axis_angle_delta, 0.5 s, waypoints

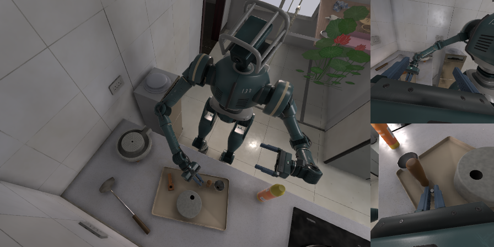R 508 40 53, 14 76 -64, 98 -19 0, 11. L 342 240 353, 6 -100 -7, -99 -5 -11, 110. Base. Camera 758 80 1101, -46 -26 -85, -48 88 0

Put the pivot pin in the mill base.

right position: -0.3 -3.6 5.0; rotation: -0.06 -0.01 -1.00 5.7; gripper: 0.0
left position: 0.1 0.1 -0.1
base: 0.0 0.0 0.0
